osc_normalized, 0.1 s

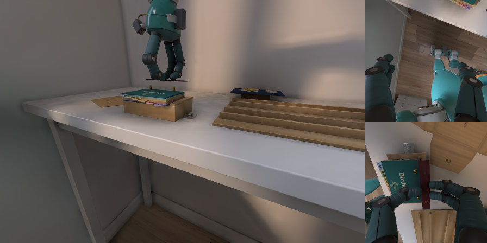R 508 131 65, 0 1 -100, 97 -23 0, 12, tips 0 -16 129, 12 13 130, -12 13 130. L 261 252 204, 0 0 -100, 0 -100 0, 126, tips 0 75 145, 12 -74 147, -12 -74 147. Base. Camera 185 20 91, 91 20 -35, 22 -98 0

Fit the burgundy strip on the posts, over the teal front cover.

[-0.032, 0.005, -0.007, -0.021, -0.033, -0.014, 1.00, 0.000, 0.000, 0.000, 0.000, 0.000, 0.000, 0.000, 0.000, 0.000, 0.000, 0.000, 0.000, 0.000, 0.000, 0.000, -1.00, 0.000, 0.000, 0.000, 0.000, 0.000, 0.000, 0.000, 0.000, 0.000, 0.000, 0.000, 0.000]
